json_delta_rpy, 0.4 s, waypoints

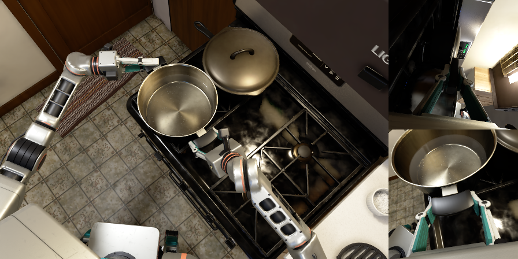R 508 -304 1029, 55 43 -71, 62 -79 0, 73. L 757 -109 1049, 13 -99 0, 0 0 100, 15. Camera 189 -296 2029, 33 3 -94, 9 -100 0

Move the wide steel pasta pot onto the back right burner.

{"right": {"position": {"x": -1.7, "y": 1.9, "z": 33.4}, "rotation": {"roll": 0.0, "pitch": -0.1, "yaw": -0.1}, "grip": 0.44}, "left": {"position": {"x": -1.6, "y": 2.9, "z": 34.0}, "rotation": {"roll": 0.0, "pitch": -0.2, "yaw": 0.1}, "grip": 0.00}}
